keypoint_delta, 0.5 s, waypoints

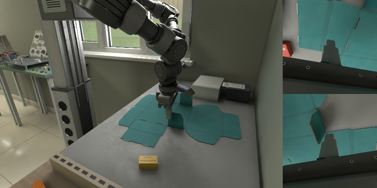R 101 352 598, 7 99 13, -42 15 -90, 0. L 148 358 936, -2 100 -6, -42 -7 -91, 0. Base. Camera 1224, -1 39 92, 100 3 0

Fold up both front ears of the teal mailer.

R362507522490505481490501480 L419544547505502515505499515 B500500500
